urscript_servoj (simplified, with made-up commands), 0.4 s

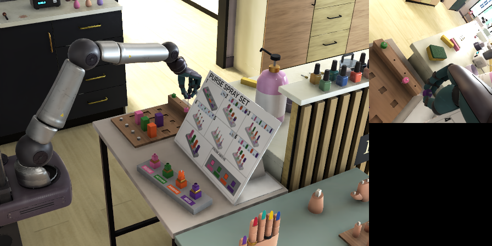R joints -9 36 5 67 -4 42 -7, 696 145 161, -1 -10 -99, 94 34 -4, 10, tips 15 34 124, 24 59 125, 6 60 124, -9 41 58, -21 40 53. Torso joints 558. Base. Camera -83 -1344 1033, 39 76 -51, 89 -45 1
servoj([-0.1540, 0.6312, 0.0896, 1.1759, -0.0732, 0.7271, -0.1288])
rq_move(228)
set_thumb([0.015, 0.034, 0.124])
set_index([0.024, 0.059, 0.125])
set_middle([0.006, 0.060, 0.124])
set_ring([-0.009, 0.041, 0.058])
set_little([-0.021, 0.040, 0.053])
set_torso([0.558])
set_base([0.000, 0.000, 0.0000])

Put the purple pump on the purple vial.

servoj([0.3445, 0.6704, 0.5766, 1.1460, 0.1761, 1.1550, -1.2626])
rq_move(255)
set_thumb([0.016, 0.050, 0.118])
set_index([0.022, 0.050, 0.122])
set_middle([0.005, 0.053, 0.121])
set_ring([-0.010, 0.042, 0.056])
set_little([-0.021, 0.040, 0.052])
